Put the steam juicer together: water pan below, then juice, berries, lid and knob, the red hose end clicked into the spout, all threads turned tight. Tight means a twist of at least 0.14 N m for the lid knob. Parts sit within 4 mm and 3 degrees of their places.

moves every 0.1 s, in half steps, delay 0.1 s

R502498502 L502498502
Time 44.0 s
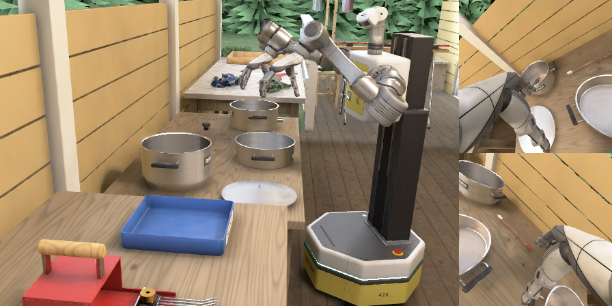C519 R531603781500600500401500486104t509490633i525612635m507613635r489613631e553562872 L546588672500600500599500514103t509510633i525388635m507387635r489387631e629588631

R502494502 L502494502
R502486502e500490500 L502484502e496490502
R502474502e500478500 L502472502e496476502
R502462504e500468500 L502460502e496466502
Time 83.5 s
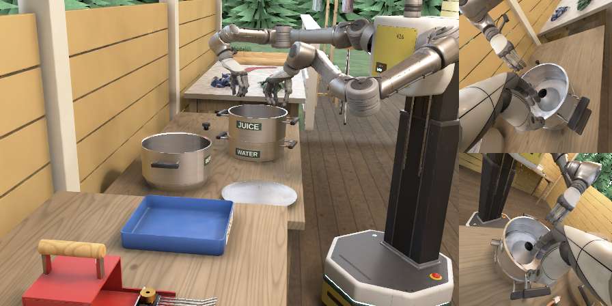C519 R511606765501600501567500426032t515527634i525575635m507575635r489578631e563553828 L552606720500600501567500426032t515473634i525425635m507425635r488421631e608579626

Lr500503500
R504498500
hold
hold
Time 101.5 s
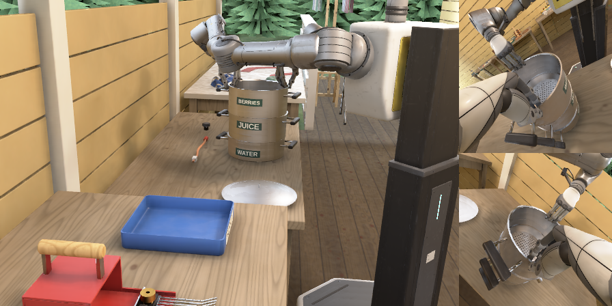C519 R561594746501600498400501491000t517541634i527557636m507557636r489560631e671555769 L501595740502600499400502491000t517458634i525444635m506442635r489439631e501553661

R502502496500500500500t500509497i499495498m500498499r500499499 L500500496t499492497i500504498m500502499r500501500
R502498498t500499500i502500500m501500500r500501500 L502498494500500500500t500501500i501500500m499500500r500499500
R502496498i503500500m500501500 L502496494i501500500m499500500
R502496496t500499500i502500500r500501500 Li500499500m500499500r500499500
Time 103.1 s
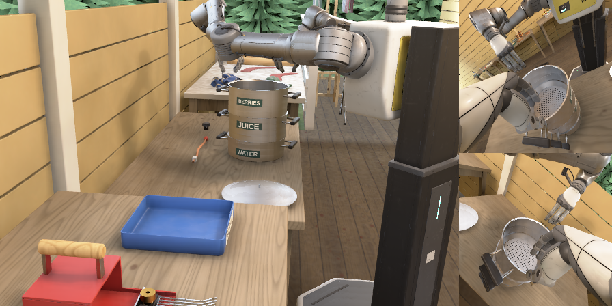C519 R561577746501600498400501490032t515527634i525575635m507574635r489576632e669544770 L501578740502600498400502491032t515473634i525425635m506426635r489425631e501543661

hold
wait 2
L502500496
hold
hold
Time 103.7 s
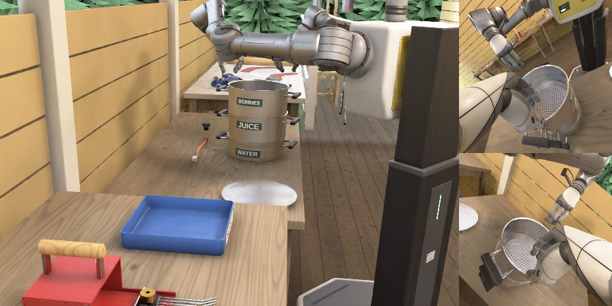C519 R561577746501600498400501490032t515527634i525575635m507574635r489575632e669544770 L501578740502600498400502491032t515473634i525425635m506426635r489425631e500543661

hold
B501498502
B503493507
B507485516
B511476524
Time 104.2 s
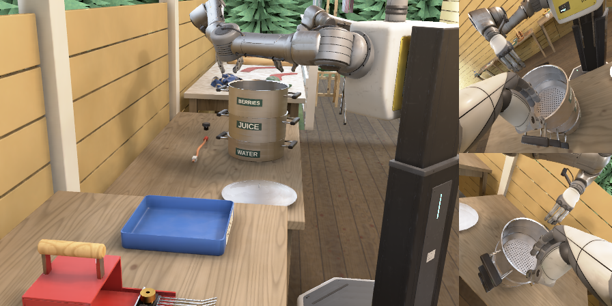C519 R559577746501600498401501488032t515527634i525575635m507574635r489575632e668544773 L500578739502600499401502489032t515473634i525425635m506426635r489425631e501543661

B515468532
B518462540
B522456547
B525450552
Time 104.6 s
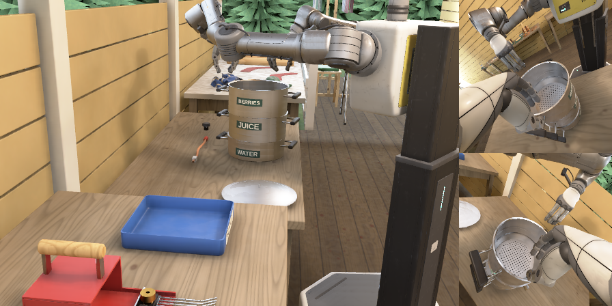C519 R553577753502600498403501477032t515527634i525575635m507574635r489575632e657544792 L494578739502600499402502478032t515473634i525425635m506426635r489425631e504543661

B528445557
B529442561
R502500500 B531439565
B533437567
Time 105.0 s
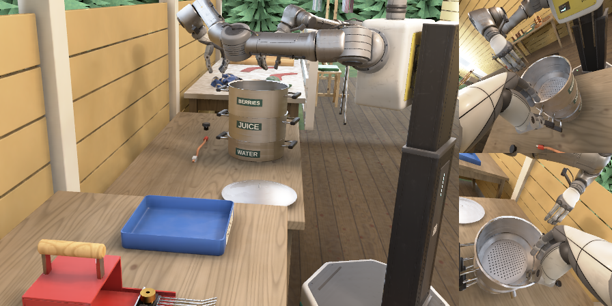C519 R541577762502600499408501460032t515527634i525575635m507574635r489575632e637544818 L486578738502600499408502461032t515473634i525425635m506426635r489425631e510543663

B534436568
B533436567
B532437566
B531439565
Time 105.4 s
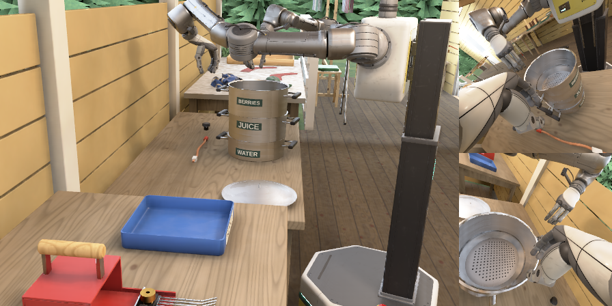C519 R526577769502600499418501443032t515527634i525575635m507574635r489575632e608544843 L476578734502600500418502444032t515473634i525425635m506426635r489425631e515543665

B529443561
B527447556
B524452551
B521458544
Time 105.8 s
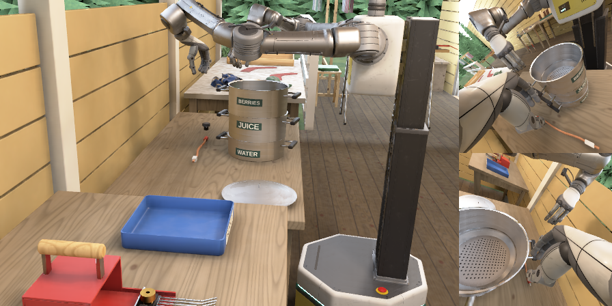C519 R512577772502600499429501430032t515527634i525575635m507574635r489575632e581544859 L469578730502600500428502430032t515473634i525425635m506426635r489425631e519543667

B517464537
B514471530
B510479522
B506487513
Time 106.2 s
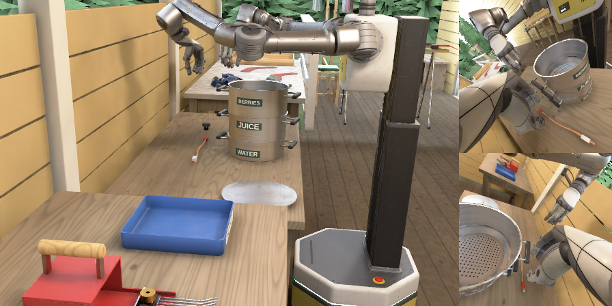C519 R504577773502600499435501424032t515527634i525575635m507574635r489575632e565544865 L466578727502600500435502424032t515473634i525425635m506426635r489425631e520543669

B502495506
hold
hold
hold
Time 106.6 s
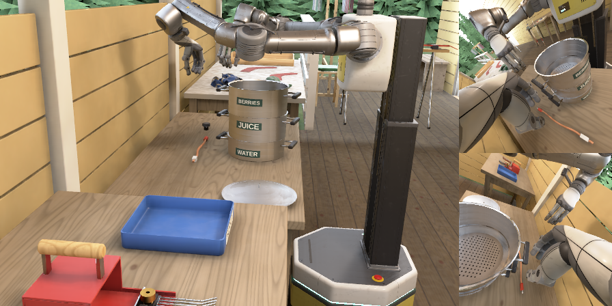C519 R504577772502600500436501423032t515527634i525575635m507574635r489575632e563544866 L466578725502600500436502423032t515473634i525425635m506426635r489425631e521543669

hold
hold
hold
hold
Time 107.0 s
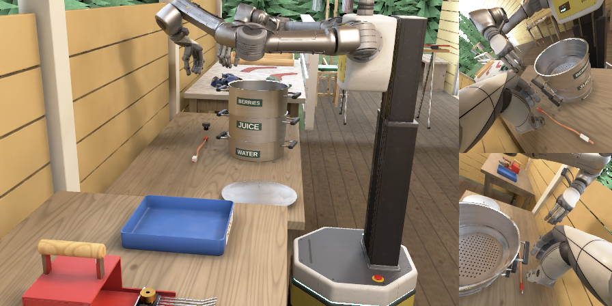C519 R504577772502600499436501423032t515527634i525575635m507574635r489575632e564544866 L465578726502600500436502424032t515473634i525425635m506426635r489425631e521543670

R502500502m500501500 L506498494500498500500
R491514520t499496500i500504500m500504500r500504500 L513496471500484500500
R480532543t499493500i500507500m500507500r500507500 L519492443500470500500
R473552557500498500500t498490500i500510500m500510500r500510500 L526488415500456502500
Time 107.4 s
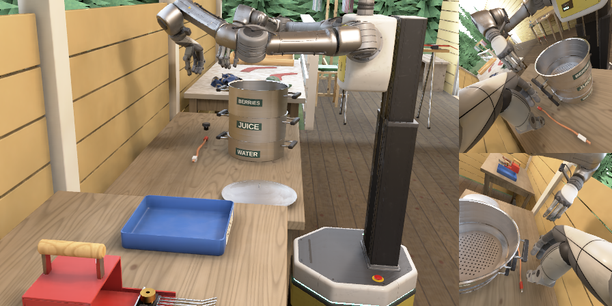C519 R501581777502600499436501423039t514523634i525579635m507578635r489579632e566546868 L467578720502600500444501417032t515473634i525425635m506425636r489425631e523546659

R469568566 L533488398500444502500
R468582570500498502500 L536488388500438500500
R468586570 L538486386500438498500e573504360
R468588572502498502500 L536486386500438500500e581492370
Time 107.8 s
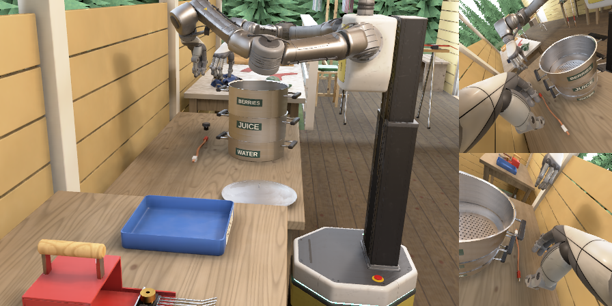C519 R494597791502600499438500422053t513516634i525585635m507586635r489586632e572554872 L474575698501600500484500401032t515473634i525425635m506425636r489425631e536549628

R468590572502498502500 L536486386500436500500
R468590572 L536486388500436500500
R466588572500498502500 L534486388500438500500
R466588572 L534486390500438500500
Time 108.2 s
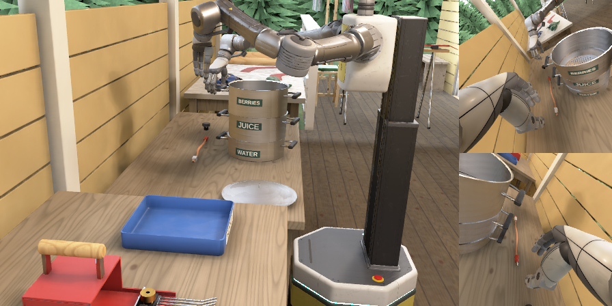C519 R486616806502600499439500421053t513516634i525585635m507586635r489586632e575562873 L481573675500600500530500405032t515473634i525425635m506425636r489425631e557545604

R468588572502498502500 L532486392500440500500
R468588570502498502500 L531488402500446500500
R467584568e483534475 L528490414500454500500
R471578564500498502500e481530473 L522492431500462500500
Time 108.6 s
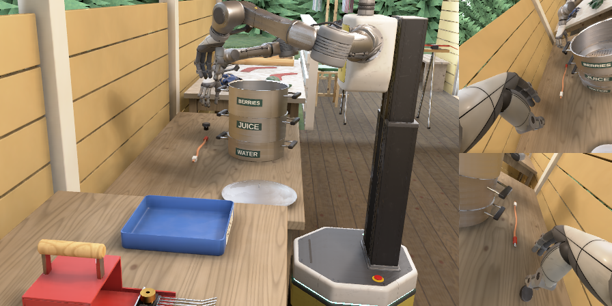C519 R479635821501600499440500420053t513516634i525585635m507586635r489586632e573570869 L488571654500600500565500424032t515473634i525425635m506425636r489425631e578535591

R475566555 L517492449500470500500
R480556545 L511496471498482500500
R486542535502500502500
R493522518
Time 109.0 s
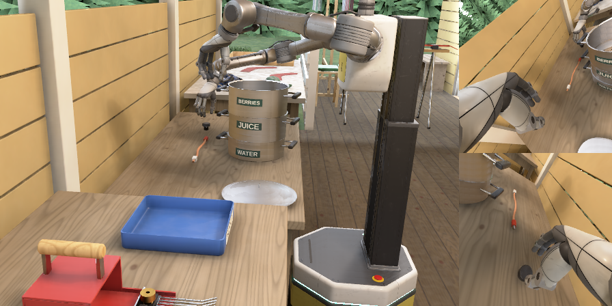C519 R474648831501600499441500419053t513516634i525585635m507586635r489586632e570575864 L490570646500600500575500434032t515473634i525425635m506425636r489425631e586530589

hold
R502496500
hold
hold
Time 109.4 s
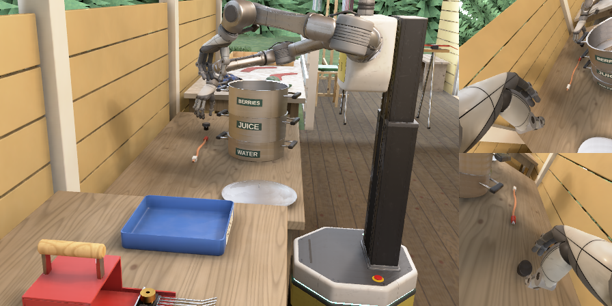C519 R473649831500600500441500419053t513516634i525585635m507586635r489586632e570576864 L490570646500600500575500434032t515473634i525425635m506425636r489425631e586530589

hold
R500500502
L502498502
R502498502
L502498502
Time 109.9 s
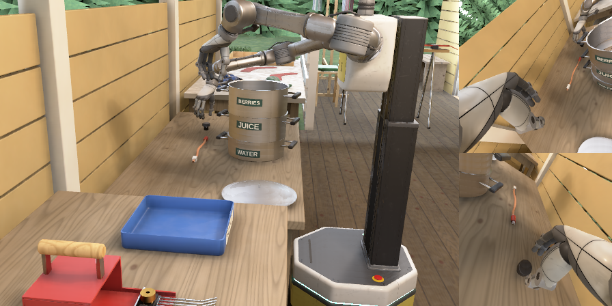C519 R473649832500600500441500419053t513516634i525585635m507586635r489586632e570576863 L490570647500600500575500434032t515473634i525425635m506425636r489425631e586530589

hold
hold
R502514500
R502530500
R502540500
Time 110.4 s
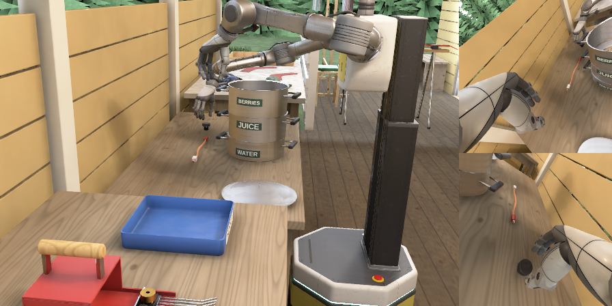C519 R473652832500600500441500419053t513516634i525585635m507586635r489586632e569578862 L490570647500600500575500434032t515473634i525425635m506425636r489425631e585530589

R502538502
R502534500
R502524500
R502512500
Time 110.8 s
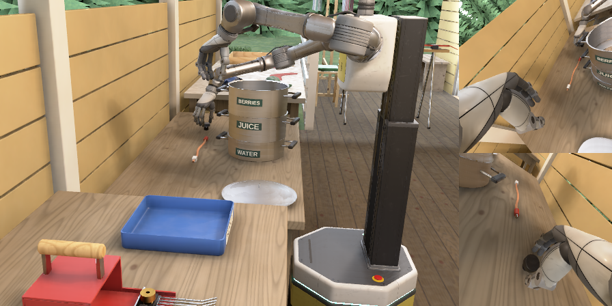C519 R473659832500600500441500419053t513516634i525585635m507586635r489586632e568581859 L490570647500600500575500434032t515473634i525425635m506425636r489425631e585530589

hold
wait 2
Rt501505500i500496500m500497500r500496500
Rt501506500i500495500m500495500r500495500
Rt501506500i500495500m500495500r500495500
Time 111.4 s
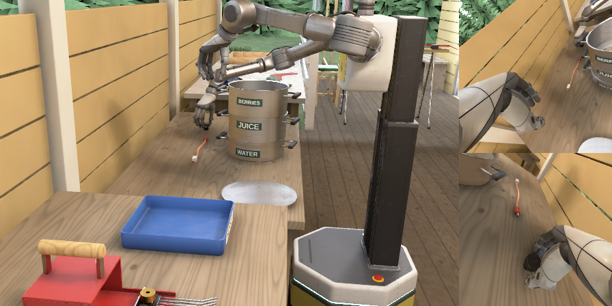C519 R473660832500600500441500419049t513518634i525583635m507584635r489584632e568582859 L490570647500600500575500434032t515473634i525425635m506425636r489425631e585530589

Rt501505500i500495500m500495500r500494500
Rt501504500i500495500m500495500r500494500
Rt501504500i500495500m500495500r500494500
Rt501504500i500495500m500495500r500494500
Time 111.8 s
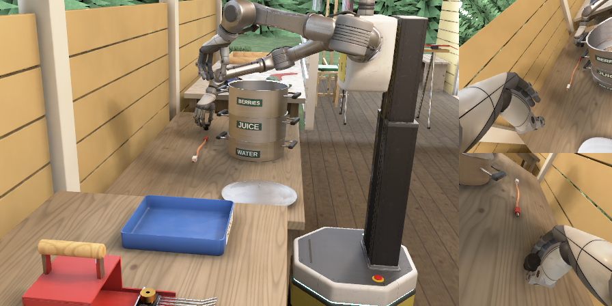C519 R473660832500600500441500419036t514524634i525577636m507577635r489576632e568582859 L490570647500600500575500434032t515473634i525425635m506425636r489425631e585530589

Rt500499500i500499500m500495500r500494500
Rt500501500i500498500m499500500
Rt501513497i499493498m500498499
Rt502524494i499488497m500496498
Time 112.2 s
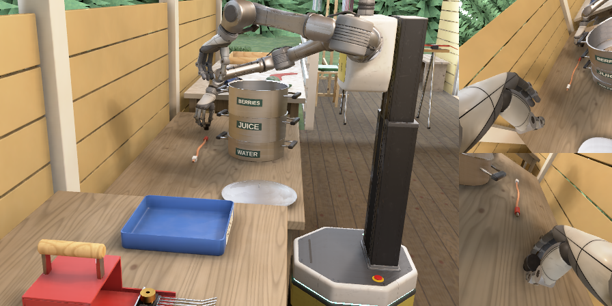C519 R473660832500600500441500419035t514524634i525575636m506575635r489570632e568582859 L490570647500600500575500434032t515473634i525425635m506425636r489425631e585530589

Rt503530490i498484495m500493497
R504488500t502528491i498483495m500492497
R504468500t502527491i498482495m500491497r500499500
R502444502t502527492
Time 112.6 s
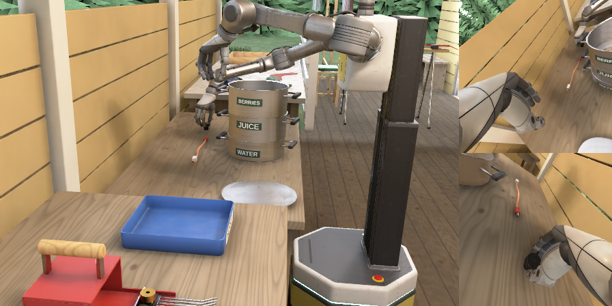C519 R473659832500600500441500419031t515528634i525575636m506575635r489570632e569581860 L490570647500600500575500434032t515473634i525425635m506425636r489425631e585530589

R502422502t502527492e501456524
R502406500t502527492
R502396500t502527491
R502394500t502527491
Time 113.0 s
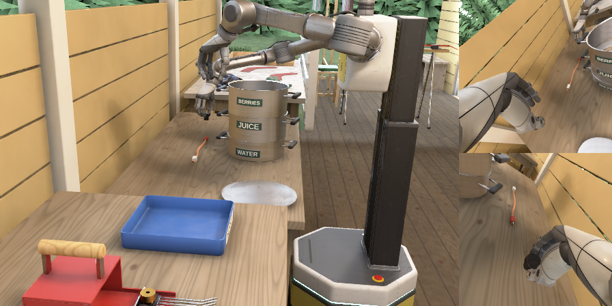C519 R473642832500600500441500419031t515528634i526575636m507575635r489569632e571571867 L490570647500600500575500434032t515473634i525425635m506425636r489425631e585530589

R502394502t502527491
R502392500t502527491
R502392500t502527491
R502394500t502527491e490446507
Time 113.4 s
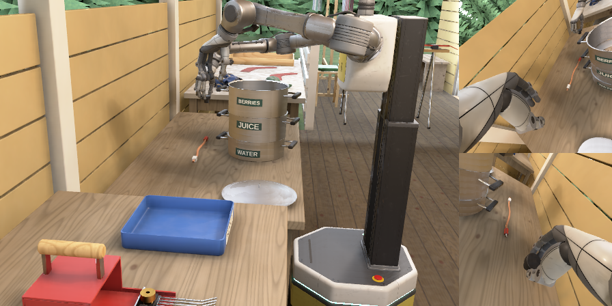C519 R473619832500600500441500419031t515528634i526575636m507575635r489569632e572560871 L490570647500600500575500434032t515473634i525425635m506425636r489425631e585530589

R502394500t502527491
R502394500t502527491
R502396502t502527491
R502404500t502527491
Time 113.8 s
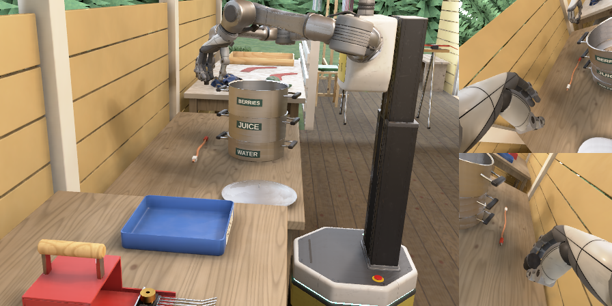C519 R473597832500600500441500419031t515528634i526575636m507575635r489569632e571550872 L490570647500600500575500434032t515473634i525425635m506425636r489425631e585530589

R502416500t502527491
R502430500t502527491
R502446500t502527491e492472494
R502464500t502527491
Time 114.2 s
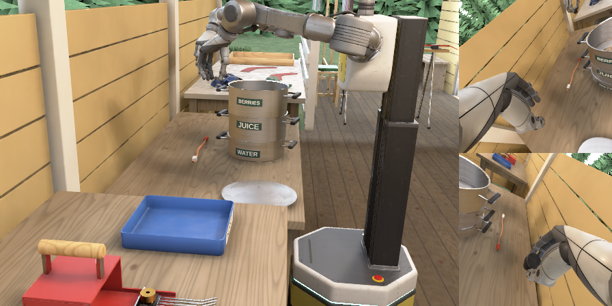C519 R473581832500600500441500419031t515528634i526575636m507575635r489569632e570543872 L490570647500600500575500434032t515473634i525425635m506425636r489425631e585530589

R502482502t502526491
Rt502526491
Rt502526491
Rt502526492i497481495
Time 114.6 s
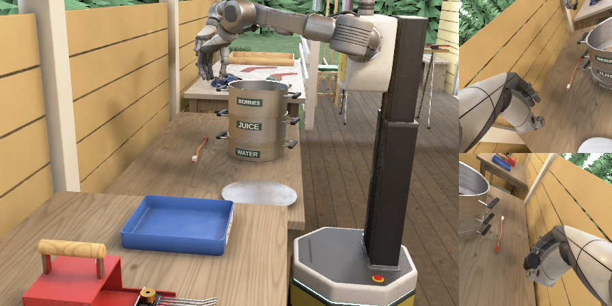C519 R473578832500600500441500419031t515528634i526575636m507575635r489569632e570541872 L490570647500600500575500434032t515473634i525425635m506425636r489425631e585530589

Rt502526492
Rt502526491
R504498500t502527491
Rt502527491
Rt501526491i498481494
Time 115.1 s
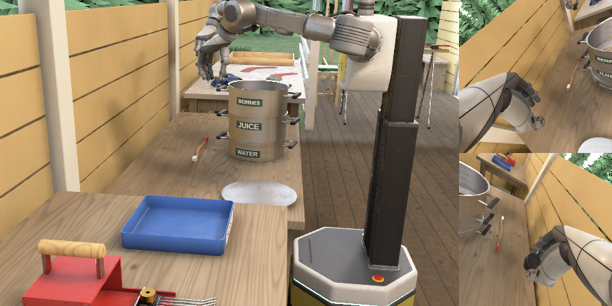C519 R473578832500600500441500419031t515528634i525575636m507575635r489569632e570541872 L490570647500600500575500434032t515473634i525425635m506425636r489425631e585530589

Rt501526491
Rt501526491
Rt501527492
Rt501527492 B499503501
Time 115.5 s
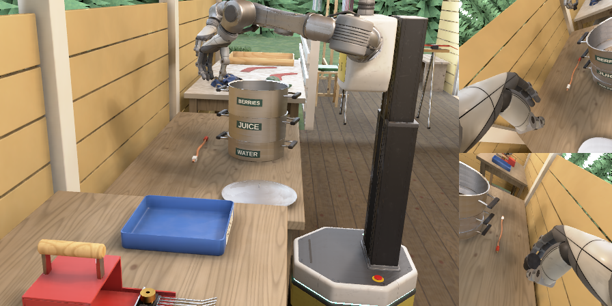C519 R473578832500600500441500419031t515528634i526575636m507575635r489569632e570541872 L490570647500600500575500434032t515473634i525425635m506425636r489425631e585530589

Rt501527492 B498509502
Rt501527492 B497516503
Rt501527492 B496523505
Rt501527491 B494530507
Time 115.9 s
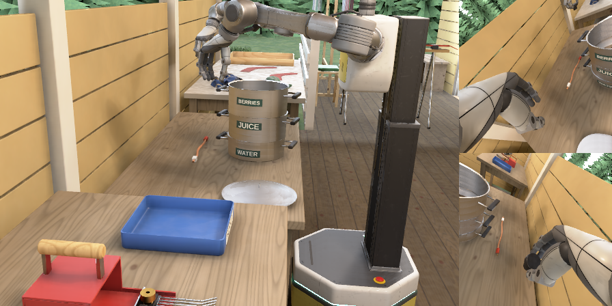C519 R473578825500600500442500419031t515527634i526575635m507574635r489569632e569541865 L491570640500600499576500435032t515473634i525425635m506425636r489425631e587530582

Rt501527491 B493536508
Rt501527491 B492541509
Rt501527491 B490546510
Rt501527491 B489552512
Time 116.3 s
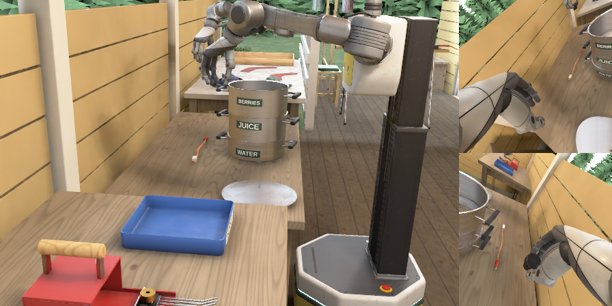C519 R472578803500600500444500417031t515527634i526575636m507574635r489569632e568541846 L495570618500600500578500437032t515473634i525425635m506425636r489425631e593530564

Rt501527492 B488557513
R504496496t501527492 B488561514
Rt501527491 B487564514
Rt501527491 B486567515
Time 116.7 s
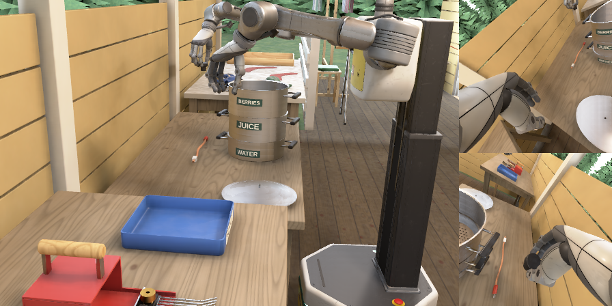C519 R472578770500600500447500415031t515527634i526575635m507574635r489569632e566541817 L502570586500600500580500440032t515473634i525425635m506425636r489425631e602530536

Rt501527491 B485569516
Rt501527491 B485572517
Rt501527491 B485573517
Rt501527491 B484574516
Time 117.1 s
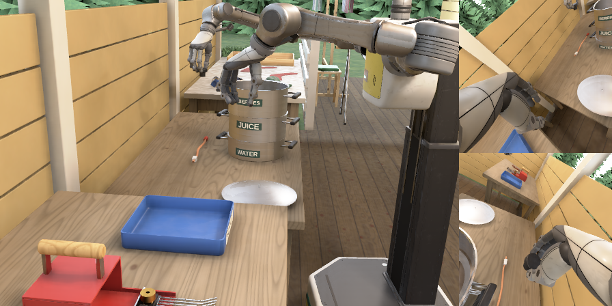C519 R474578731500600500451500413031t515528634i526575636m507574635r489569632e565541782 L513570549500600500583500444032t515473634i525425635m506425636r489425631e615530504

Rt501527491 B484573516
Rt501527491 B485573517
Rt501527491 B485571517
Rt501527491 B486569516
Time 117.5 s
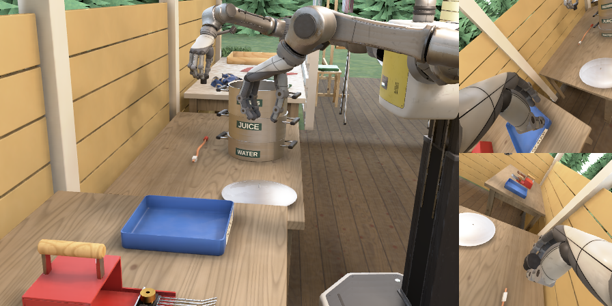C519 R478578691500600500456500410031t515528634i526575636m507574635r489569632e566541747 L526570511500600500585500448032t515473634i525425635m506425636r489425631e630530471

Rt501527491 B486567515
Rt501527491 B487564514
Rt501527491 B487560513
Rt501527491 B489556513
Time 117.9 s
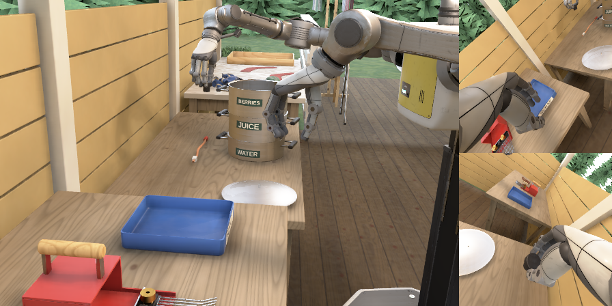C519 R483578656500600500459500409031t515528634i526575636m507574635r489569632e569541716 L538570479500600500588500452032t515473634i525425635m506425636r489425631e644530443

Rt501527491 B490551512
Rt501527491 B491546510
Rt501527491 B491540509
Rt501527491 B493534508
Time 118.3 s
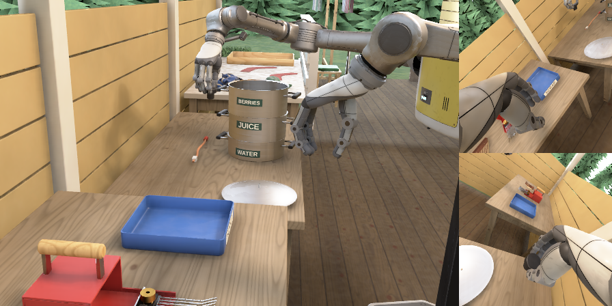C519 R487578630500600500462500407031t515528634i526575636m507574635r489569632e572541694 L548570455500600500589500454032t515473634i525425635m506425636r489425631e655530423

Rt501527491 B494528507
Rt501527491 B496522505
Rt501527491 B497515503
Rt501527491 B498509501
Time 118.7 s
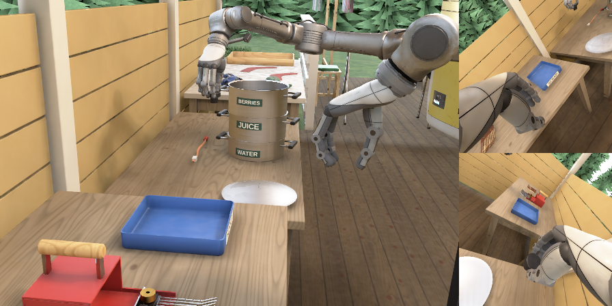C519 R490578618500600500464500407031t515528634i526575636m507574635r489569632e573541682 L554570444500600500590500456032t515473634i525425635m506425636r489425631e661530413

Rt501527491
Rt501527491
Rt501527491
Rt501527491
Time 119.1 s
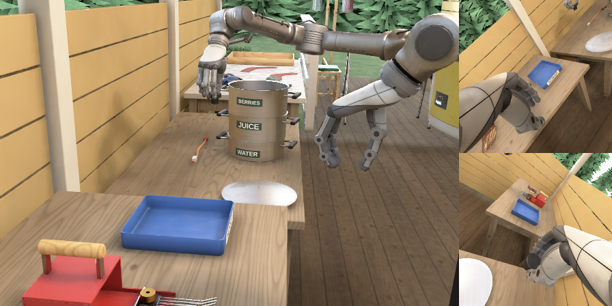C519 R490578618500600500464500407031t515528634i526575636m507574635r489569632e573541682 L554570444500600500590500456032t515473634i525425635m506425636r489425631e661530412

Rt501527491
Rt501527491
Rt501527491
Rt501527491
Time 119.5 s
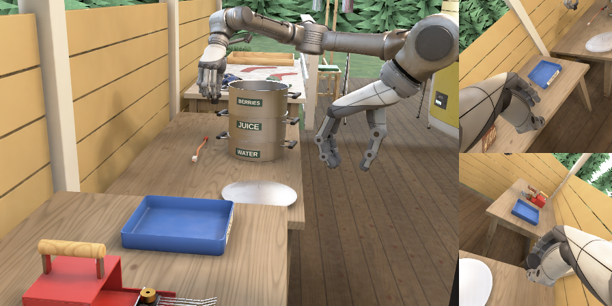C519 R490578618500600500464500407031t515528634i526575636m507574635r489569632e573541682 L554570443500600500590500456032t515473634i525425635m506425636r489425631e661530413

Rt501527491
Rt501527491
R504500502500498500500t501527491
R508506502500490500500t500527491
R514516501500478500500t500527491
R520528503500462500500t500527491
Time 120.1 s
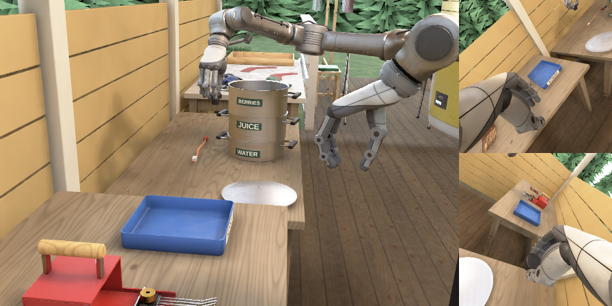C519 R491580618500600500471500404031t515528634i526575636m507574635r489569632e573542681 L554570443500600500590500456032t515473634i525425635m506425636r489425631e661530413

R526538505500450500500t500527491
R530544506500444500500t500527491
R532546506500440500500t500527491
R532546504500440500500t500527491
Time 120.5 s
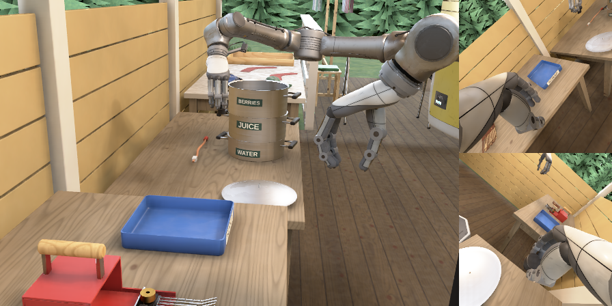C519 R497589619500600500510500401031t515528634i526575636m507574635r489569632e571548677 L554570443500600500590500456032t515473634i525425635m506425636r489425631e661530413

R532546504502438498500t500527491
R532548506502438498500t500527491e476514459
R532548504500438498500t500527491
R532546504500440500500t500527491
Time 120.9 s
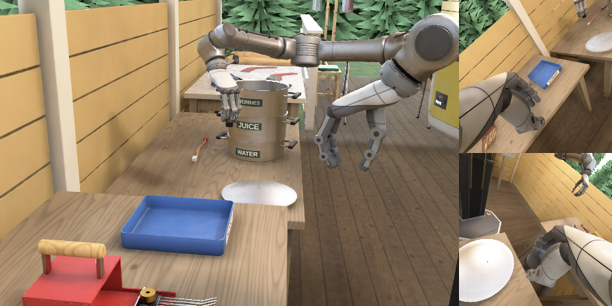C519 R503599620500600500552500415031t515528634i526575636m507574635r489569632e567552671 L554570443500600500590500456032t515473634i525425635m506425636r489425631e661530413

R534546506502438500500t500527491
R532546506502438500500t500527491e480512463
R532546504502438500500t500527491e482492469
R532546504502440500500t500527491e483478473
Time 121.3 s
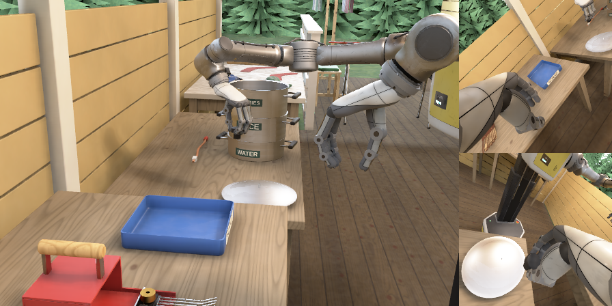C519 R509609621500600500584500446031t515528634i526575636m507574635r489569632e565554666 L554570443500600500590500456032t515473634i525425635m506425636r489425631e661530413

R532546506502440498500t500527491e487472475
R532546508502440498500t500527491e487480475
R532546506500438500500t500527491e487486477
R532546506500438500500t500527491i497481494e491494480
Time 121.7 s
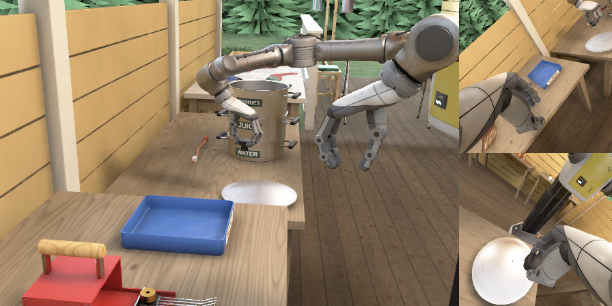C519 R516620622500600501599500488031t515528634i526575636m507574635r489569632e563549663 L554570443500600500590500456032t515473634i525425635m506425636r489425631e661530413

R532546506500440500500t500527491e491496482
R532546506500440500500t500527491e493500486
R532546506502440500500t500527491
R532544504502440498500t500527491
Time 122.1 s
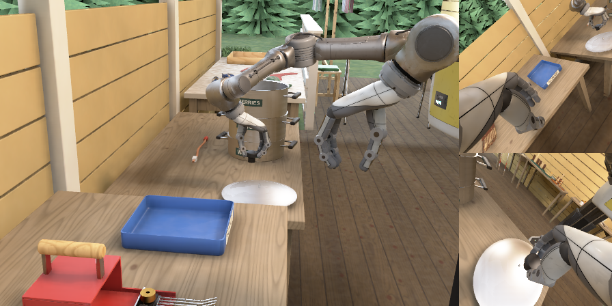C519 R522630623500600501595500532031t515527634i525575635m507574635r489569632e562549661 L554570443500600500590500456032t515473634i525425635m506425636r489425631e661530413

R532546504500442498500t500527491
R528544505500448500500t500527491
R522540507500458500500t500527491
R514538505500474500500t500527491
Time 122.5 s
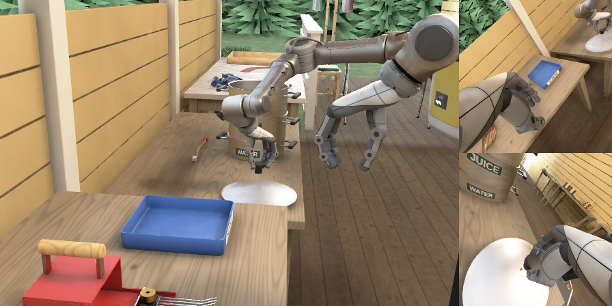C519 R528639624500600501576499566031t515527634i525575635m507574635r489569632e563554662 L554570443500600500590500456032t515473634i525425635m506425636r489425631e661530413

R508536502500488500500t500527491
R504524500t500527491
R502508502t500527491
Rt500527491
